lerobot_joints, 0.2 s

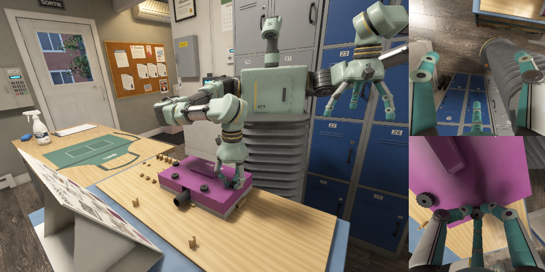R joints 81 32 -80 104 -137 120 112, 485 -136 92, 0 0 -100, -13 99 0, 18, tips 0 -17 146, 16 6 146, -14 10 146. L joints 127 52 -97 127 -97 115 -41, 344 225 287, 0 0 -100, 21 -98 0, 142, tips 0 82 147, 71 -41 147, -71 -41 147. Torso joints 370. Base. Camera 1006 -72 445, -91 -25 -34, -24 97 -7
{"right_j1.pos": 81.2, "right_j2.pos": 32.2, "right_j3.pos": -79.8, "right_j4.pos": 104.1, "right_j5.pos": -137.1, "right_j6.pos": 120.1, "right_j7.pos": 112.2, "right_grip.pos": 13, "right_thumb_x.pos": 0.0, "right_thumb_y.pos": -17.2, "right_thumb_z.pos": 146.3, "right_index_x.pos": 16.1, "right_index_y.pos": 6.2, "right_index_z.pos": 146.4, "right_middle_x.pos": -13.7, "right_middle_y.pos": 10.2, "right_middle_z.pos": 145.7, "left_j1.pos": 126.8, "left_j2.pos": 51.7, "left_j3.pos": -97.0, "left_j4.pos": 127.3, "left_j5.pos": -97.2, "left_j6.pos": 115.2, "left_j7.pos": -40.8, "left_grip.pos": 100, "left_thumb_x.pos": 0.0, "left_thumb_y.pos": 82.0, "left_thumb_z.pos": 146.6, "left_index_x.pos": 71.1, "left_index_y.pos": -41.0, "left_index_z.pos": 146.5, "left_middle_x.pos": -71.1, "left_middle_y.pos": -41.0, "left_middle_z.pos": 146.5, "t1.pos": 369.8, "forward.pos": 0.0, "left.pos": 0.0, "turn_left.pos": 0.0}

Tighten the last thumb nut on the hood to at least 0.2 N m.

{"right_j1.pos": 81.2, "right_j2.pos": 32.2, "right_j3.pos": -79.6, "right_j4.pos": 104.3, "right_j5.pos": -137.1, "right_j6.pos": 120.3, "right_j7.pos": 112.8, "right_grip.pos": 3, "right_thumb_x.pos": 0.0, "right_thumb_y.pos": -6.2, "right_thumb_z.pos": 141.3, "right_index_x.pos": -1.0, "right_index_y.pos": 1.2, "right_index_z.pos": 138.4, "right_middle_x.pos": -2.9, "right_middle_y.pos": -1.0, "right_middle_z.pos": 138.7, "left_j1.pos": 126.8, "left_j2.pos": 51.7, "left_j3.pos": -97.0, "left_j4.pos": 127.3, "left_j5.pos": -97.2, "left_j6.pos": 115.2, "left_j7.pos": -40.8, "left_grip.pos": 100, "left_thumb_x.pos": 0.0, "left_thumb_y.pos": 82.0, "left_thumb_z.pos": 146.6, "left_index_x.pos": 71.1, "left_index_y.pos": -41.1, "left_index_z.pos": 146.5, "left_middle_x.pos": -71.1, "left_middle_y.pos": -41.0, "left_middle_z.pos": 146.5, "t1.pos": 369.9, "forward.pos": 0.1, "left.pos": 0.0, "turn_left.pos": 0.0}
